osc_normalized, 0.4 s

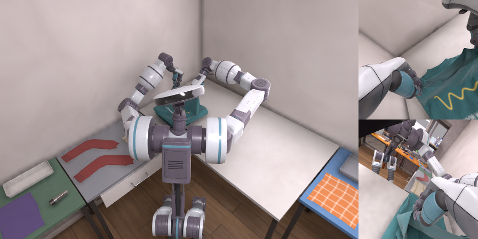R 675 -61 208, -15 12 -98, -72 66 19, 0, tips 20 39 152, 30 56 152, 6 57 153. L 836 103 205, -15 15 -98, -72 66 21, 0, tips 21 -49 155, 30 -67 156, 5 -62 155. Base. Camera -788 -133 1292, 74 10 -66, 9 -99 -5

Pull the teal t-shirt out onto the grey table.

[-0.124, 0.108, 0.163, -0.069, -0.075, -0.003, 1.00, 0.000, 0.000, 0.000, 0.000, 0.000, 0.000, 0.000, 0.000, 0.000, -0.121, 0.111, 0.167, -0.074, -0.078, 0.000, 1.00, 0.000, -0.006, 0.000, 0.000, 0.000, 0.000, 0.000, 0.000, 0.000, 0.000, 0.000, 0.000]
